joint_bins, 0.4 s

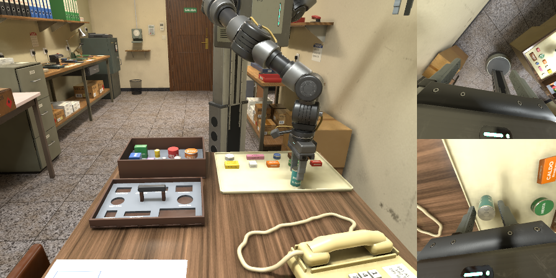R joints 68 22 -106 47 -59 1 -118, 595 -317 52, -1 0 -100, -83 56 0, 50. L joints 142 31 -140 86 -77 44 130, 538 377 567, 0 0 -100, 0 -100 0, 110. Torso joints 912. Base. Camera 1045 -1031 489, -74 56 -37, 60 80 0

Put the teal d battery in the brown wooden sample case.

128 128 128 128 128 128 128 58 128 128 128 128 128 128 128 255 128 128 128 128
